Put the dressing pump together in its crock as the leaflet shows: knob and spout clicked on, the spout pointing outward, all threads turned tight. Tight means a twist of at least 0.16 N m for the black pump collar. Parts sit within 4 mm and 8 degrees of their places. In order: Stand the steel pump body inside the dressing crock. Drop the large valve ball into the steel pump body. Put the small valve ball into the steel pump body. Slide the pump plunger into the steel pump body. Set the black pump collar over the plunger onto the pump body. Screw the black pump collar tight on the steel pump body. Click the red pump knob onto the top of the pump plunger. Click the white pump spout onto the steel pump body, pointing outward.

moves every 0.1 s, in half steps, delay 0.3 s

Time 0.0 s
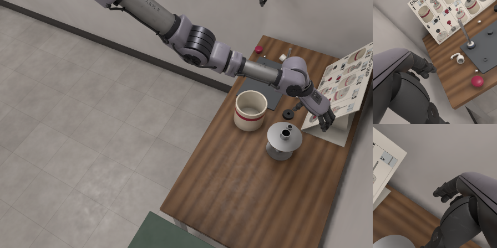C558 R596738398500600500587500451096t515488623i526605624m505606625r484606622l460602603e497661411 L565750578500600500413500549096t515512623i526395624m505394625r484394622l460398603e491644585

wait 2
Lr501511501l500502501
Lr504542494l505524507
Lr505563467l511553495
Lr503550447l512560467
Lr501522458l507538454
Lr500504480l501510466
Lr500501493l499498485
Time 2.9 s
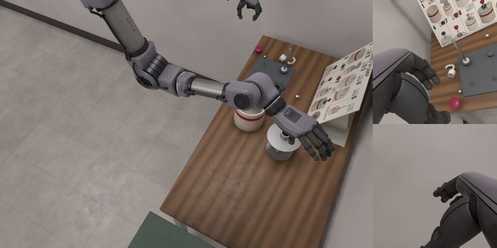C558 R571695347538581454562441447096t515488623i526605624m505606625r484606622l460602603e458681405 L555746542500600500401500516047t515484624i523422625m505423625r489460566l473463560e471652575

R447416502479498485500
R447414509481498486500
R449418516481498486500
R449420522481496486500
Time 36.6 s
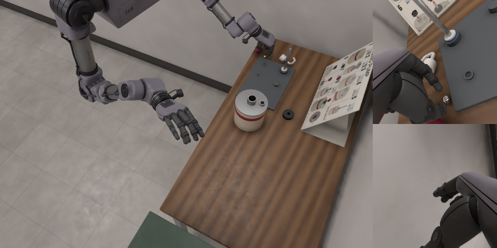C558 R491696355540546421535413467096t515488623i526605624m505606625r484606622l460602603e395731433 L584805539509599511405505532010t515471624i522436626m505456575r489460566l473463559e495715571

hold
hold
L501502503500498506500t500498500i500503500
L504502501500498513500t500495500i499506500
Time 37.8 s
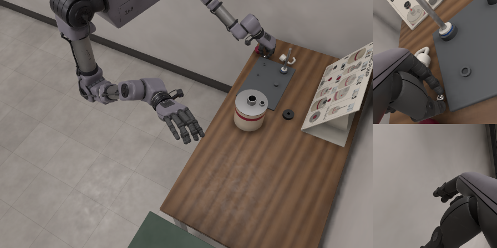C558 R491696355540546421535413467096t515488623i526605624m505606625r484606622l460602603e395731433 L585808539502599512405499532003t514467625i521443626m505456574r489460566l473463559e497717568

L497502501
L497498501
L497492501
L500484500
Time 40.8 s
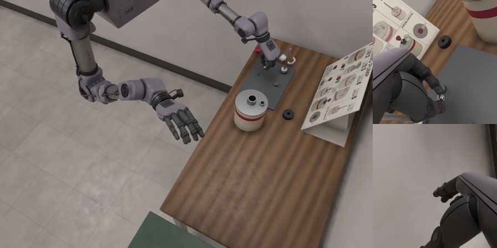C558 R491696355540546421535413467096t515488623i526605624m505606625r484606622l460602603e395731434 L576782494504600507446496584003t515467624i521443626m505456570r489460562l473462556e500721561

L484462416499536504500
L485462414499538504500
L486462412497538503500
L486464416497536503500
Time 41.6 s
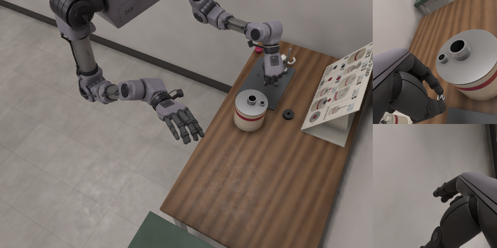C558 R491696355539546421535413467096t515488623i526605624m505606625r484606622l460602603e395731434 L569767458502600502497498600003t515467624i521443626m505456570r489460562l473462556e507728527

L491476447499522504500
L496488474499512502500
L499496491
hold
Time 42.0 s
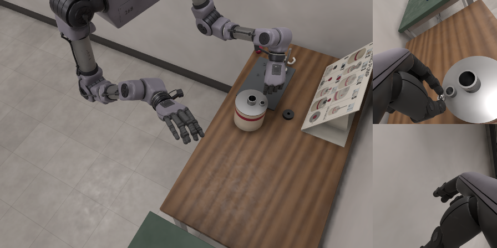C558 R491696355539546421535413467096t515488623i526605624m505606625r484606622l460602603e395731434 L566760442500600501521499598003t515467624i521443626m505456570r489460562l473462556e511726509

L500500500
L500502500
L497516497
L494532494
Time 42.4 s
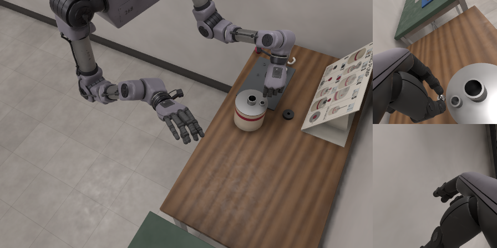C558 R491696355540546421535413467096t515488623i526605624m505606625r484606622l460602603e395731433 L566759440500600501524500597003t515467624i521443626m505456570r489460562l473462556e511726508

L490538493
L491536495
L494536498
L498530499
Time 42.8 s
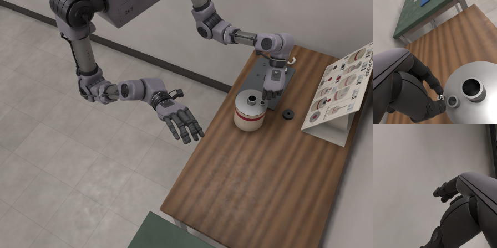C558 R491696355540546421535413467096t515488623i526605624m505606625r484606622l460602603e395731433 L565764438500600500524500597003t515467624i521443626m505456570r489460562l473462556e509726507

L500518500
hold
hold
hold
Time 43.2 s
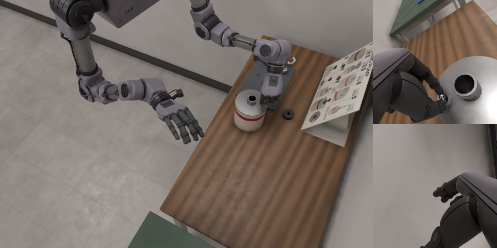C558 R491696355540546421535413467096t515488623i526605624m505606625r484606622l460602603e395731433 L564770438500600501524500597003t515467624i521443626m505456570r489460562l473462556e508727507

Lt500498499i500502499
Lt499500500i500501500
Lt500501500i500499500
Li500499500
Lt501501500i500499500
Lt500503500i500496500m500500501r500500501l500500501
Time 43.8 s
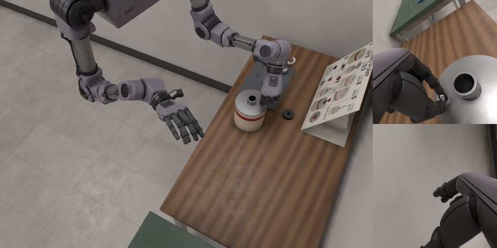C558 R491696355540546421535413467096t515488623i526605624m505606625r484606622l460602603e395731433 L564770438500600500524500597004t514468624i521442626m505456570r489460562l473462556e508727507

Lt500503500i500495500m500500503r500500503l500500502
Lt500502500l500501502
Lt501500500m500500503r500500503l500501502
hold
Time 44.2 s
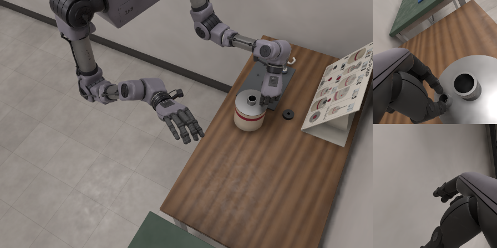C558 R491696355540546421535413467096t515488623i526605624m505606625r484606622l460602603e395731433 L564770438500600500524500597007t515470624i522440626m505456571r489460562l473462557e508727507

hold
hold
L500492500
L500478500
L500468500
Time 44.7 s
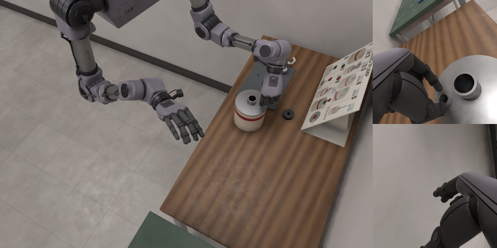C558 R491696355540546421535413467096t515488623i526605624m505606625r484606622l460602603e395731433 L564770438500600500524500597009t515471624i522437626m505456574r489460566l473463559e508727507

L500464500
L500472500
hold
hold
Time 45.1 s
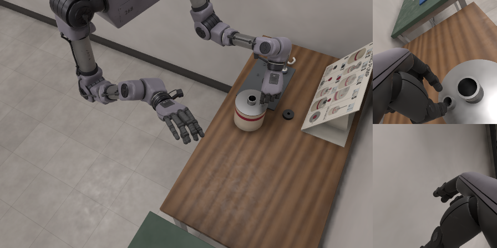C558 R491696355540546421535413467096t515488623i526605624m505606625r484606622l460602603e395731433 L564764438500600500524500597009t515471624i522437626m505456574r489460566l473463559e508727507

L500500500
hold
Lt500501500i500498500m500500501
Lt499510502i501488502m500499512
Lt499524502i503473502m500487534
Lt500535499i503465499m500456546
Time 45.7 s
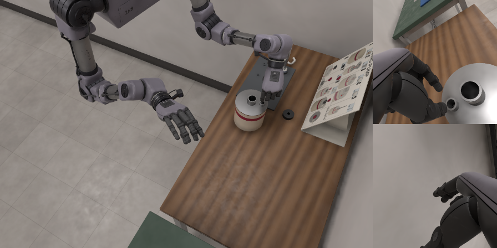C558 R491696355540546421535413467096t515488623i526605624m505606625r484606622l460602603e395731433 L564763438500600500524500597009t515471624i522437626m505456574r489460566l473463559e508726507

Lt501531496i503472496m500443536
Li502484496m500459515
Lt500509498m500475502
hold
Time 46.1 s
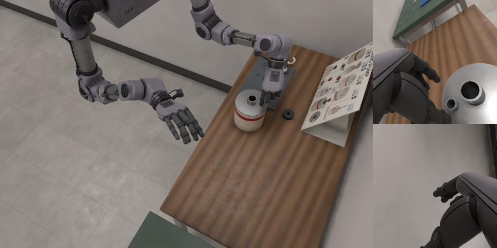C558 R491696355540546421535413467096t515488623i526605624m505606625r484606622l460602603e395731433 L564763438500600500524500597066t515499626i525405627m505430619r489460566l473463559e508726507

hold
hold
L514500523500502500500t500494501i500504501m500501500
L528498551500506500500t500491501i499509501m500505500
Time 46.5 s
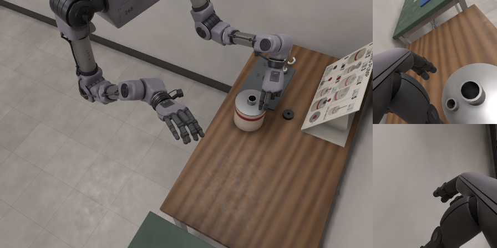C558 R491696355540546421535413467096t515488623i526605624m505606625r484606622l460602603e395731433 L564763438500600500524500597096t515513623i526395624m505394625r489460566l473463559e508726507

L545496579500508500500t500489501i499511501m500508500
L551496591500508500500t500489500i499511500m500510500
L555496599500510500500t500489500i499510500m500510500
L555496599498510499500t500489500i499510500m500511500
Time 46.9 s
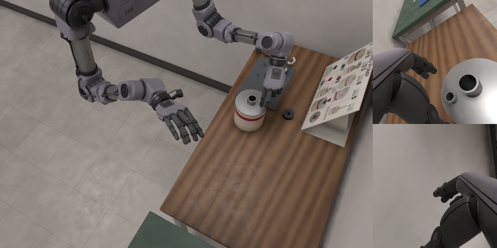C558 R491696355540546421535413467096t515488623i526605624m505606625r484606622l460602603e395731433 L568762445500600501527500596091t515505624i525402625m505397625r489460566l473463559e514726516

L556496597498510499500t500489500i499510500m500511500
L555496599499510502500t500489500i499511500m500511500
L554496596499510502500t500489500i499511500m500511500
L556494597500510500500t500490500i499511500m500511500
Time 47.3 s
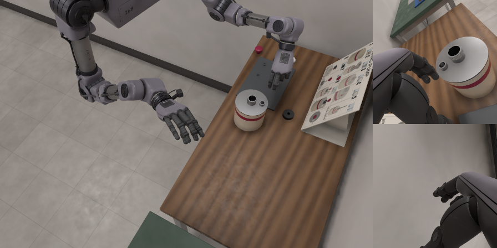C558 R491696355540546421535413467096t515488623i526605624m505606625r484606622l460602603e395731433 L580762466501600500534500594064t515492624i524415625m505410625r489460566l473463559e527718537

L555494599500510500500t500491500i499511500m500511500
L555496599500510500500t500492500i500505500m500511500
L554496596500510500500t500498500i500504500m500505500
L552496594500508500500t500497500m500505500
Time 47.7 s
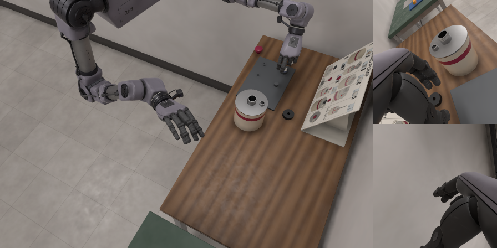C558 R491696355540546421535413467096t515488623i526605624m505606625r484606622l460602603e395731433 L591761486500600500541500591037t515479624i523429625m505424625r489460566l473463559e536708550

L544496581500508500500t500499500i500502500m500501500
L532498560t500497499i500502499m500502499r500500498l500499498
L517498533503504499500t500499500i500501500m500501500r500500501l500499500
Lt500497500i500502500m500502500r500500499
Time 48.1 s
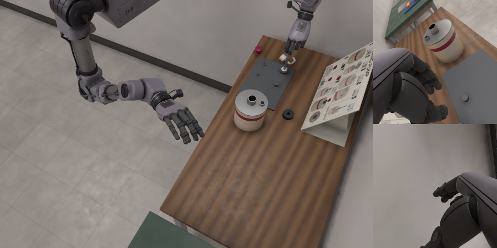C558 R491696355540546421535413467096t515488623i526605624m505606625r484606622l460602603e395731433 L603760506500600499547501588025t515474624i522434625m505433625r489460566l473463559e543699553

Lt500498500i500501500m500502500r500500499l500500499
Lt499500500i500499500m500501500r500500501l500501501
Lm500499500r500500501
Lt500501500m500499500
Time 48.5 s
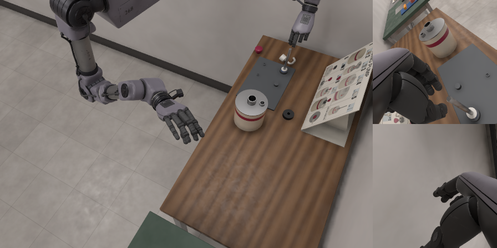C558 R491696355540546421535413467096t515488623i526605624m505606625r484606622l460602603e395731433 L606759512500600500549500587021t515471624i522436625m505435625r489460565l473462559e545698553

L498508499
L494522498
L490534497499498502500
L490540497
L492538500
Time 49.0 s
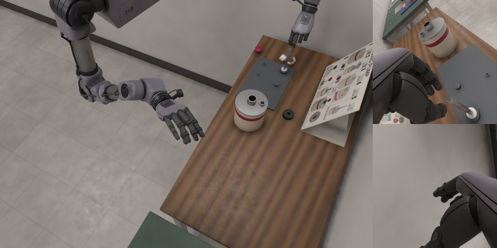C558 R491696355540546421535413467096t515488623i526605624m505606625r484606622l460602603e395731433 L606760512500600500549500587022t515471624i522435625m505435625r489460566l473463560e544698552

L496534499
L500530500
L501530498
L500522500
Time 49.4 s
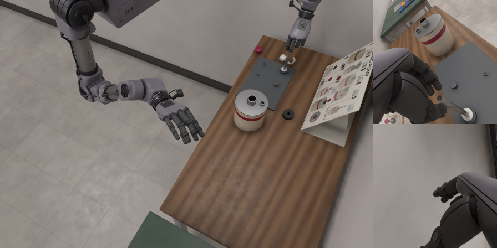C558 R491696355540546421535413467096t515488623i526605624m505606625r484606622l460602603e395731433 L604768512499600500548501588022t515471624i522435625m505435625r489460566l473463560e543701549

L500512500
hold
L500500500
hold
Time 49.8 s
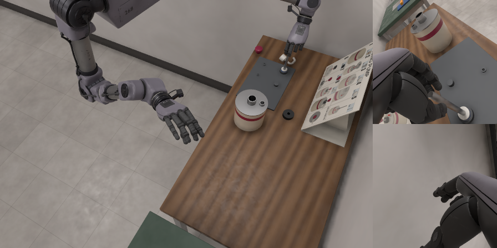C558 R491696355540546421535413467096t515488623i526605624m505606625r484606622l460602603e395731433 L604774512499600500548501588022t515471624i522435625m505435625r489460566l473463560e544703545

Lt500497500i500503500m500503500
L499500502503500499500t500496500i500505500m500505500
hold
Lt500497500i500505500m500505500
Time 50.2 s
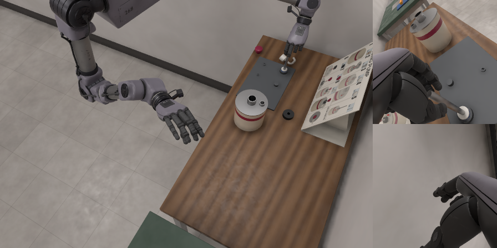C558 R491696355540546421535413467096t515488623i526605624m505606625r484606622l460602603e395731433 L604774512500600500548501588022t515471624i522435625m505435625r489460566l473463560e544703545

Lt500497500i500505500m500505500
Lt500497500i500505500m500505500
Lt500497500i500505500m500505500
Lt500501500i500505500m500501500
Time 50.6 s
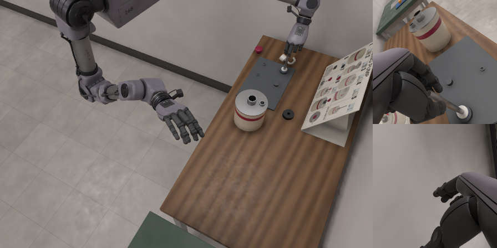C558 R491696355540546421535413467096t515488623i526605624m505606625r484606622l460602603e395731433 L604774512500600501548499588012t515467624i522441625m505441625r489460566l473463560e543703546

Lt500499500i500503500m500501500
Lt500492498i500502499m500503498r500500499l500500499
Lt501486496i500504498m500506497r500500497l500500497
hold
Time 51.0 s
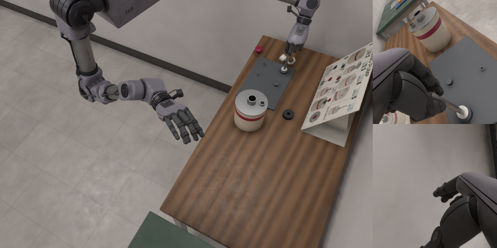C558 R491696355540546421535413467096t515488623i526605624m505606625r484606622l460602603e395731433 L604774512500600501548499588007t515467624i521446626m505444626r489460566l473463560e543703546

Li500506498m500507497r500500497l500500497
Lr500500497l500500498
Ll500500498
L500488500r500500497l500500498
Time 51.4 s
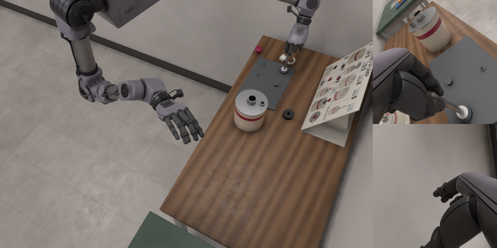C558 R491696355540546421535413467096t515488623i526605624m505606625r484606622l460602603e395731433 L604774512500600501548499588004t515464624i521446625m505444625r489460563l473463557e543703546

L499464497
L490444491r500499497l500499498
L479438481
L463442470t501488496m500507497r500499498l500499498
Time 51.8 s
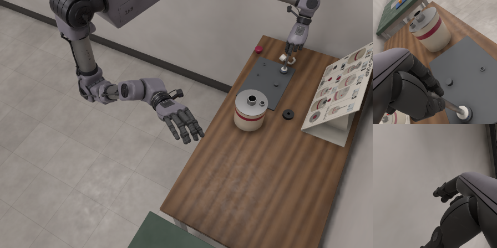C558 R491696355540546421535413467096t515488623i526605624m505606625r484606622l460602603e395731433 L604772512500600501548499588004t515464624i521446625m505445625r489460560l473463554e543702548

L450440457t501486495i499507497m500508496r500499499
L444438451497502501500t502484495m500509496r500499499l500499499
L441436448i499508497r500499499l500499499
L440438450t502484494r500499499l500499499
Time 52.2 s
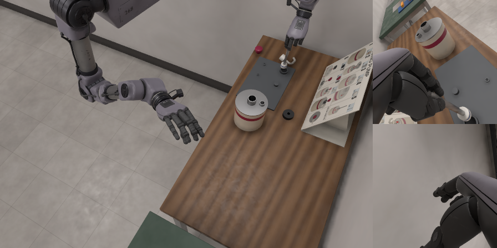C558 R491696355540546421535413467096t515488623i526605624m505606625r484606622l460602603e395731433 L598760507501600501548499588004t515464624i521446625m505445625r488459557l473462552e539699560

L443438449m500510495l500499499
L441436448
L443436449
L447442454
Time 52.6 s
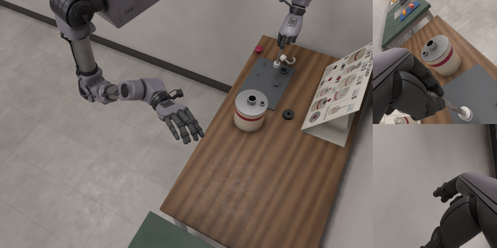C558 R491696355540546421535413467096t515488623i526605624m505606625r484606622l460602603e395731433 L585746496501600501549499587003t516463624i521447625m505444626r488457556l472461551e538694568

L458452462
L474470475
L489486488
hold
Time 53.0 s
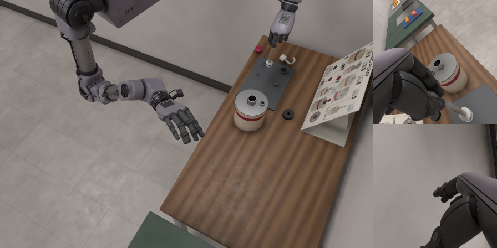C558 R491696355540546421535413467096t515488623i526605624m505606625r484606622l460602603e395731433 L573734486501600501549499587003t516463624i521447625m505445626r488457556l472460551e539691569

hold
B500500499
B500500490
B500500473
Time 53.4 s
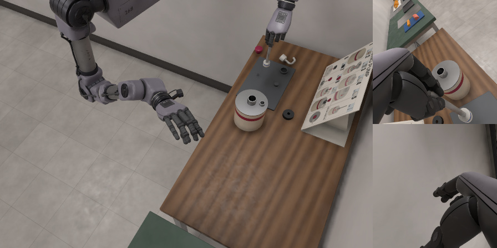C558 R491696355540546421535413467096t515488623i526605624m505606625r484606622l460602603e395731433 L571731484500600500549500587003t516463624i521447625m505445626r488457556l472460551e539692569

B500500455
B499500443
Lt501485495 B499499438
B499499440
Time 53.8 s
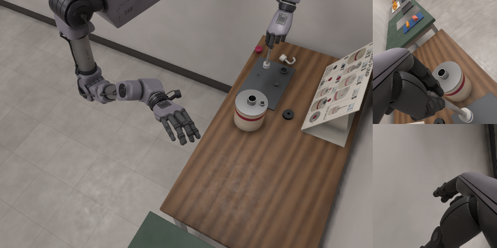C558 R484696353536546419534413465096t515488623i526605624m505606625r484606622l460602603e391731436 L571731478500600500553500585003t516463624i521447625m505445626r488457556l472460551e544692562

B500500451
B500501466
hold
hold
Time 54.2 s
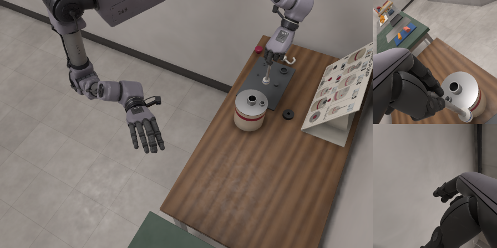C558 R459696347521546414527413460096t515488623i526605624m505606625r484606622l460602603e382731445 L566731454500600500567500574003t516463624i521447625m505445626r488457556l472460551e555692542

hold
L487496494 B500500499
L471494487
L457492478500498500500
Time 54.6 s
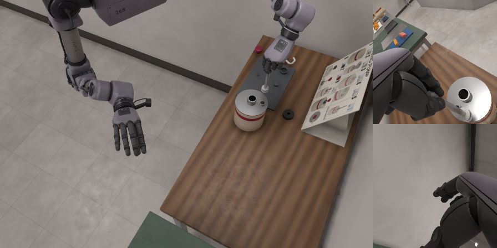C558 R454696346518546413525413458096t515488623i526605624m505606625r484606622l460602603e382731447 L565731449500600500570500571003t516463624i521447625m505445626r488457556l472460551e556692540

L451492476
L455492477
L466496483
L482498490
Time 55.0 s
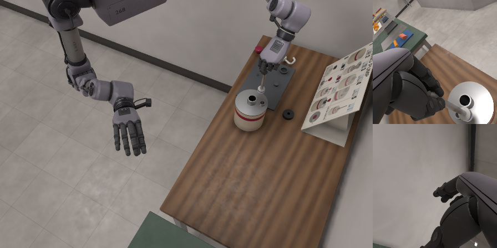C558 R453696346517546413525413458096t515488623i526605624m505606625r484606622l460602603e382731447 L558730446500600500570500572003t515463624i521447625m505445626r488457556l472460551e553698536

L492500498
L500500500
hold
hold
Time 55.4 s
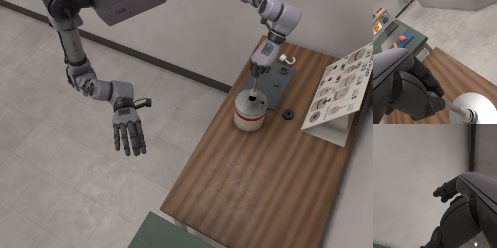C558 R453696346517546413525413458096t515488623i526605624m505606625r484606622l460602603e382731447 L552729443500600500570500572003t515463624i521447625m505445626r488457556l472460551e549704533

L499506502497500501500
L501512503496500501500
L501514503496498501500
L501512503494498500500
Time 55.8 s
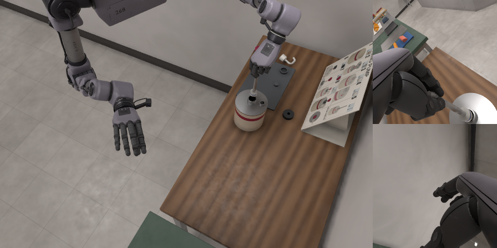C558 R453696346517546413525413458096t515488623i526605624m505606625r484606622l460602603e382731447 L552729443500600500570500572003t515463624i521447625m505445626r488457556l472460551e549703533

L501510503496500501500
L501510503496500501500
L500508500
L499508502
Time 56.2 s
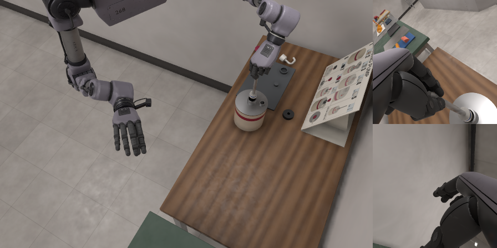C558 R453696346517546413525413458096t515488623i526605624m505606625r484606622l460602603e382731447 L552732444500600496569503572003t516463624i521447625m505445626r488457556l472460551e549702537

hold
hold
hold
hold
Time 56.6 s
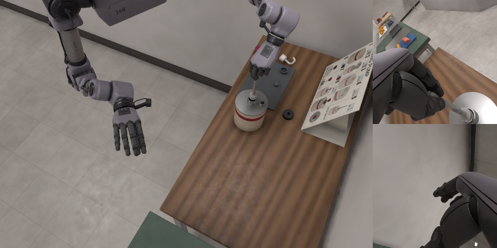C558 R453696346517546413525413458096t515488623i526605624m505606625r484606622l460602603e382731447 L552734444499600495569504572003t516463624i521447625m505445626r488457556l472460551e549702538

L498500499
L498502499
L498506499
L500510500t500485494i500507497
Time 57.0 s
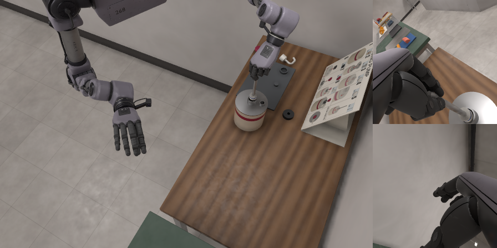C558 R453696346517546413525413458096t515488623i526605624m505606625r484606622l460602603e382731447 L552734444499600495569504572003t516463624i521447625m505445626r488457556l472460551e549702538

L500512500
hold
hold
hold
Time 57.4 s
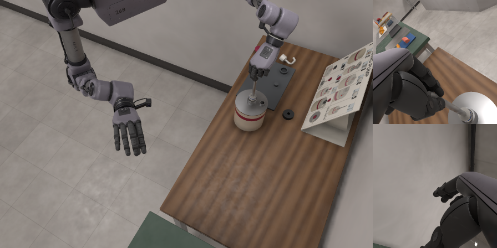C558 R453696346517546413525413458096t515488623i526605624m505606625r484606622l460602603e382731447 L552736444499600495569504572003t515463624i521447625m505445626r488457556l472460551e547704537

L501520498
L501542496502502501500
L499558497
L501562498
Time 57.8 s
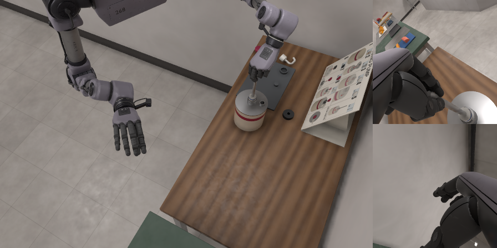C558 R453696346517546413525413458096t515488623i526605624m505606625r484606622l460602603e382731447 L552736444499600495569504572003t515463624i521447625m505445626r488457556l472460551e546705537

L501566503
L499568502
L498558499
L500544500
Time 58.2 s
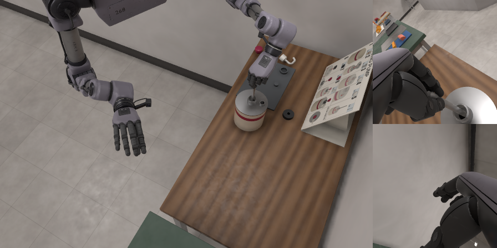C558 R453696346517546413525413458096t515488623i526605624m505606625r484606622l460602603e382731447 L552749443499600495570504572003t515463624i521447625m505445626r488457556l472460551e538714533

L502530501
L500524500
L500514500
hold
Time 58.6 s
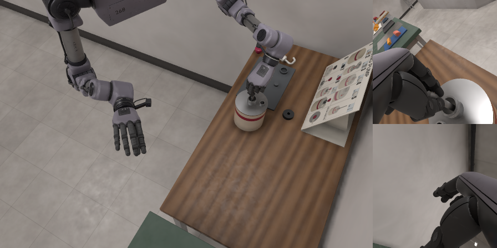C558 R453696346517546413525413458096t515488623i526605624m505606625r484606622l460602603e382731447 L552760443499600496570504572003t515463624i521447625m505445626r488457556l472460551e532718530

hold
hold
Lt501488496i500505498m500508496
L500498500t500496499i500502500m500503499
